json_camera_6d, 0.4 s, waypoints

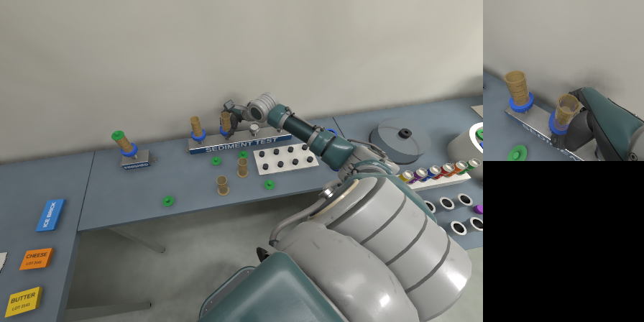R -58 -129 804, -41 59 69, -31 -81 50, 50, tips 15 10 124, 24 74 126, 6 77 126, -10 40 66, -21 39 60. Base. Head -38 58. Camera 710, 0 -53 -85
{"arm": {"position": [-0.058, -0.129, 0.804], "rotation": [-0.858, 0.009, -0.514, -0.310, -0.806, 0.504], "gripper": 0.050, "thumb": [0.015, 0.010, 0.124], "index": [0.024, 0.074, 0.126], "middle": [0.006, 0.077, 0.126], "ring": [-0.010, 0.040, 0.066], "little": [-0.021, 0.039, 0.060]}, "base": [0.000, 0.000, 0.000], "head": [-0.669, 1.004]}

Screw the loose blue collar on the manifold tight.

{"arm": {"position": [-0.055, -0.128, 0.804], "rotation": [-0.834, -0.521, -0.180, 0.380, -0.780, 0.498], "gripper": 0.032, "thumb": [0.016, 0.030, 0.122], "index": [0.022, 0.065, 0.124], "middle": [0.006, 0.066, 0.123], "ring": [-0.010, 0.040, 0.063], "little": [-0.020, 0.039, 0.057]}, "base": [0.000, 0.000, 0.000], "head": [-0.668, 1.004]}
